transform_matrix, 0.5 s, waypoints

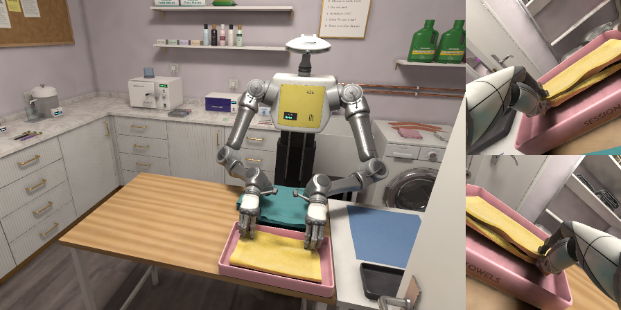R 755 -125 46, 41 0 -91, 91 -1 41, 0, tips 16 38 134, 27 55 136, 2 53 135, -12 50 131. L 752 90 46, 40 0 -92, -92 0 -40, 2, tips 17 -44 134, 27 -59 137, 7 -65 132, -11 -52 130. Base. Camera 1594 13 730, -89 -22 -40, -25 97 2
right matrix: 0.004 0.911 0.413 0.755 1.000 -0.006 0.004 -0.125 0.006 0.413 -0.911 0.046; gripper: 0.000; thumb: 0.016 0.038 0.134; index: 0.027 0.055 0.136; middle: 0.002 0.053 0.135; ring: -0.012 0.050 0.131
left matrix: -0.004 -0.915 0.403 0.752 -1.000 0.003 -0.003 0.090 0.001 -0.403 -0.915 0.046; gripper: 0.002; thumb: 0.017 -0.044 0.134; index: 0.027 -0.059 0.137; middle: 0.007 -0.065 0.132; ring: -0.011 -0.052 0.130
base: 0.000 0.000 0.000

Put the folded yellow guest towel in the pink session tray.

right matrix: 0.005 0.916 0.401 0.754 1.000 -0.001 -0.008 -0.126 -0.007 0.401 -0.916 0.046; gripper: 0.035; thumb: 0.015 0.024 0.134; index: 0.025 0.078 0.135; middle: 0.007 0.077 0.135; ring: -0.012 0.077 0.132
left matrix: -0.004 -0.915 0.402 0.752 -1.000 0.004 -0.002 0.091 0.000 -0.402 -0.915 0.046; gripper: 0.036; thumb: 0.014 -0.024 0.134; index: 0.026 -0.081 0.137; middle: 0.007 -0.077 0.136; ring: -0.011 -0.073 0.131
